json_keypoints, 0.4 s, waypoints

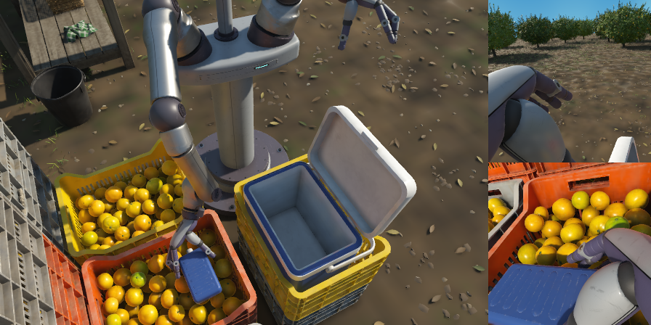R 626 -310 454, 69 22 -68, 16 -97 -16, 106, tips 16 -12 136, 28 115 137, 5 116 138, -18 116 134. L 419 270 1022, 64 -10 -76, -51 -79 -33, 106, tips 17 12 136, 28 -115 137, 6 -116 138, -18 -116 134. Camera 1134 -257 1626, -58 15 -80, 29 96 -3
{"right": {"points": [542.4, -337.0, 535.8, 615.7, -249.0, 463.5, 635.6, -371.4, 443.7], "thumb": [16.4, -12.2, 135.7], "index": [28.4, 114.7, 137.3], "middle": [5.5, 115.8, 137.9], "ring": [-17.6, 115.8, 133.9]}, "left": {"points": [341.7, 282.2, 1113.0, 386.3, 220.6, 1001.0, 450.9, 319.9, 1042.5], "thumb": [16.5, 12.1, 135.8], "index": [28.4, -114.9, 137.3], "middle": [5.5, -115.6, 137.8], "ring": [-17.6, -116.1, 133.8]}}

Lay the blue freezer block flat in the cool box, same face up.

{"right": {"points": [542.5, -337.1, 536.2, 617.4, -259.1, 462.3, 634.1, -361.5, 445.8], "thumb": [16.6, 2.2, 136.9], "index": [27.1, 99.8, 138.0], "middle": [5.5, 100.8, 137.9], "ring": [-16.4, 101.6, 133.9]}}
